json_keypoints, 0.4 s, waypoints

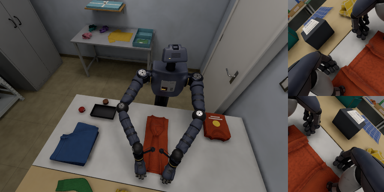R 731 -153 817, -3 5 -100, 97 24 -2, 42, tips 15 18 125, 21 75 125, 4 75 125, -12 76 121, -28 78 109. L 741 -2 817, -4 -5 -100, -93 37 2, 42, tips 15 -18 124, 21 -75 126, 4 -75 125, -12 -76 122, -27 -78 110. Base. Camera 917 -148 1908, -63 -4 -78, -9 100 2
{"right": {"points": [734.1, -158.4, 936.8, 700.3, -160.1, 817.5, 760.7, -145.0, 816.4], "thumb": [15.1, 18.2, 124.7], "index": [21.3, 75.5, 125.2], "middle": [4.0, 75.5, 125.2], "ring": [-12.2, 75.6, 121.4], "little": [-27.9, 78.0, 109.2]}, "left": {"points": [745.4, 3.3, 936.9, 712.3, 9.3, 817.6, 769.9, -13.7, 816.6], "thumb": [14.7, -18.3, 124.4], "index": [21.0, -75.0, 125.6], "middle": [4.1, -75.4, 125.2], "ring": [-12.3, -76.0, 122.0], "little": [-27.3, -78.4, 109.7]}, "base": [0.0, 0.0, 0.000]}

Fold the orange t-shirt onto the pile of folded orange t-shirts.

{"right": {"points": [731.7, -159.1, 934.8, 705.4, -159.0, 815.4, 751.2, -147.6, 814.6], "thumb": [14.9, 26.0, 124.7], "index": [21.3, 67.7, 125.1], "middle": [4.1, 66.5, 125.2], "ring": [-12.1, 67.8, 121.3], "little": [-28.0, 69.0, 109.1]}, "left": {"points": [743.4, 3.7, 934.9, 718.4, 6.5, 815.4, 760.3, -10.2, 814.8], "thumb": [14.6, -26.6, 124.5], "index": [21.0, -64.3, 125.6], "middle": [4.1, -66.5, 125.2], "ring": [-12.3, -65.4, 121.9], "little": [-27.4, -73.7, 109.7]}}
